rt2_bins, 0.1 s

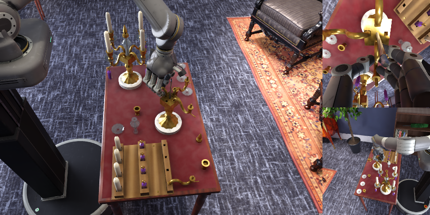R 550 -23 203, -7 2 -100, -82 -57 5, 6, tips 0 -15 174, 30 13 177, 0 15 178, -30 12 177. Base. Camera 421 -699 917, 12 62 -78, 98 -17 2

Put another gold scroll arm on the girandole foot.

0 128 128 128 128 128 128 255 128 128 128 128 128 128 128 128 128 128 128 128 128 128 128
